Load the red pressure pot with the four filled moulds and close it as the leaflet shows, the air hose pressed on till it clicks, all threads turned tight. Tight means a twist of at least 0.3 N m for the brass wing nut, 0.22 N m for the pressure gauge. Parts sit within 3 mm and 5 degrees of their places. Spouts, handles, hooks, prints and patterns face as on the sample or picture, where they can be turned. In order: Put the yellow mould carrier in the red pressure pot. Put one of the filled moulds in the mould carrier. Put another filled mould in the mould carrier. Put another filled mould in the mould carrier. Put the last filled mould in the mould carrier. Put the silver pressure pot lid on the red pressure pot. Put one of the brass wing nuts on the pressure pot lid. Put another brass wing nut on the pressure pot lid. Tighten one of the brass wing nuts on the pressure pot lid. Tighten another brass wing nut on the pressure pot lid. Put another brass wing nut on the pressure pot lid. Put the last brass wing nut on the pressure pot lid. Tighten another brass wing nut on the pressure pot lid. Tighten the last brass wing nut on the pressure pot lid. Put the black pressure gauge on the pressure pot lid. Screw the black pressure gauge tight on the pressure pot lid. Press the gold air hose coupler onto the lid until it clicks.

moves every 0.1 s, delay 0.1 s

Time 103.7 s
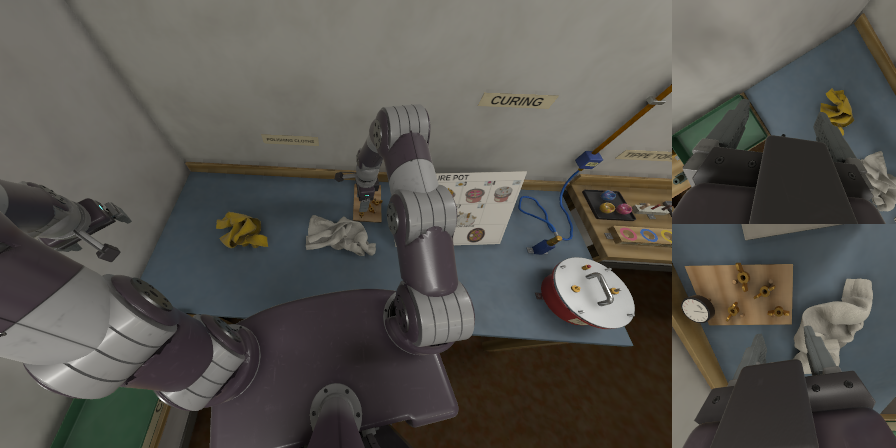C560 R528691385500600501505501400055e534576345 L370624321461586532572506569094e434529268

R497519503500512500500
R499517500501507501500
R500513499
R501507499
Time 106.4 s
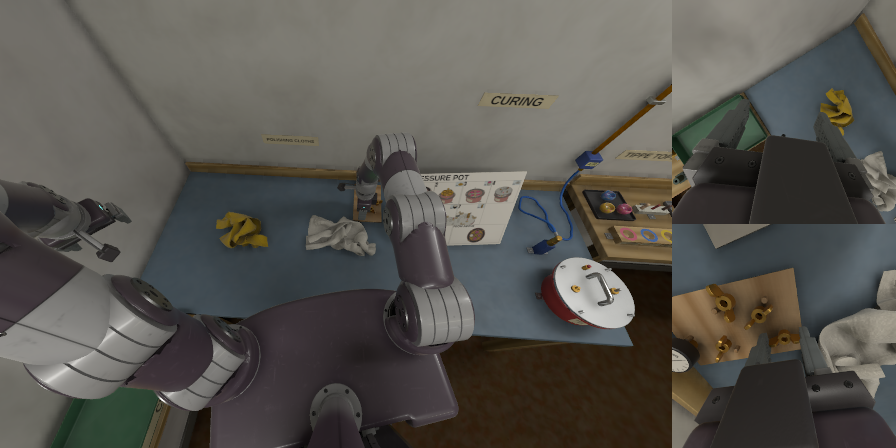C560 R531712387501600500490500401042e535596351 L370624321461587532572506569094e434529268

hold
R500499500500500500500
hold
hold
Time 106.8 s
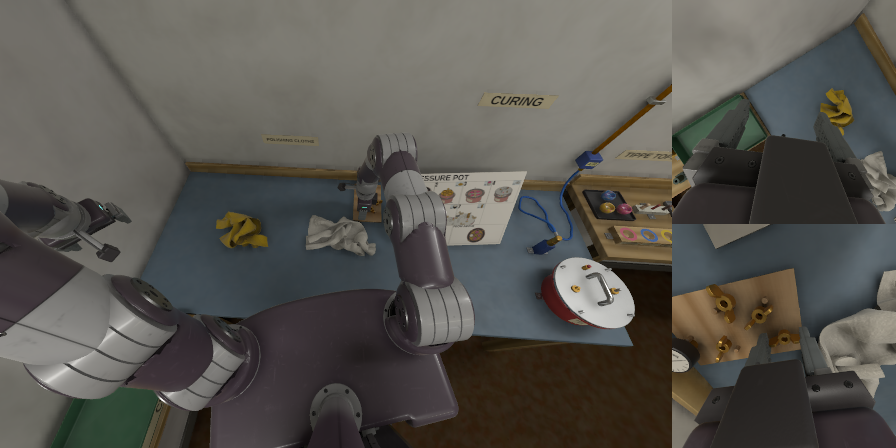C560 R531712388500600500490500401042e535596351 L370624321461586532572506569094e434529268

hold
R501490499
R501479499501499500500
R501463499504496500500
R502450498507492501500
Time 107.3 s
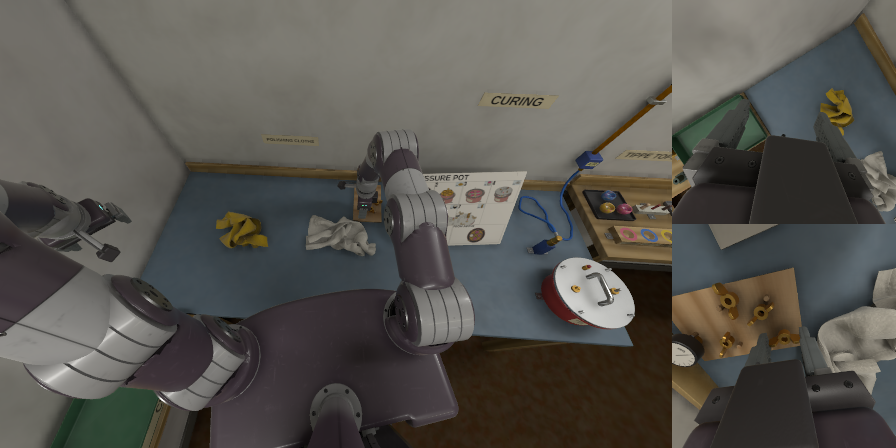C560 R531708387500600501490501401042e535592350 L370624321461587532572506569094e434529268

R505442496509489501500
R508441493509488500500
R510441491510489499500
R512442489510489498500
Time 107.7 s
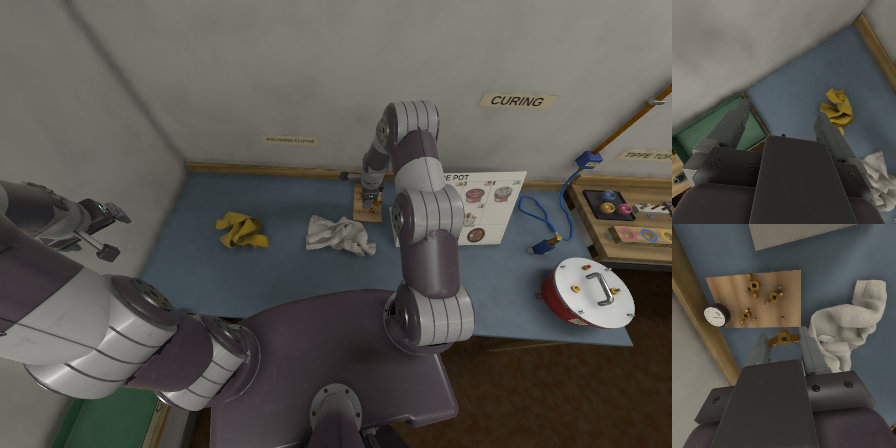C560 R532686386499599513504513401042e537570343 L370624321461587532572506569094e434529268

R513442487510488497500
R513443487510488497500
R513445487510489497500
R513448487509490496500
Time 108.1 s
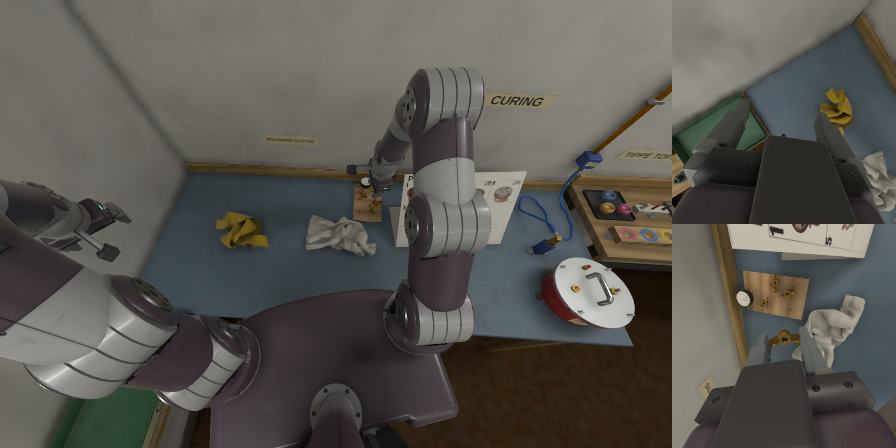C560 R537662381498596528521528406042e540549327 L370624321461587532572506569094e434529268

R511455488507492496500
R509465491506494497500
R506476494504496498500
R504485496503497498500
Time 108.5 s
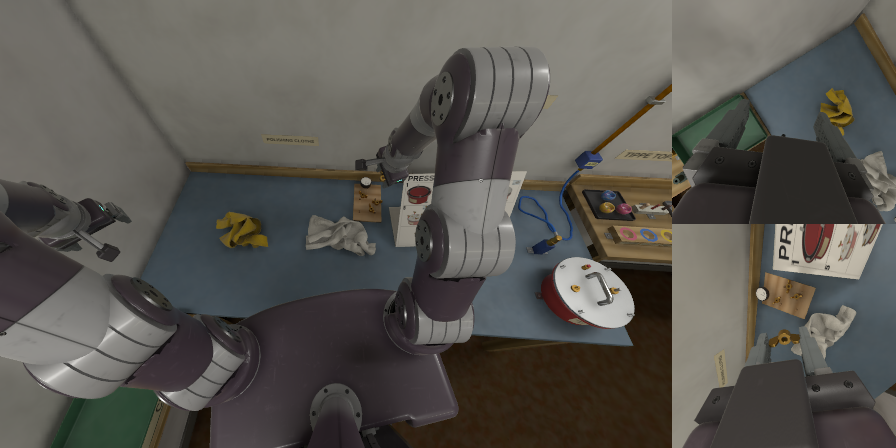C560 R541644377499592539533537413042e543537312 L370624321461587532572506569094e434529269

R503493498
hold
R501499499
hold
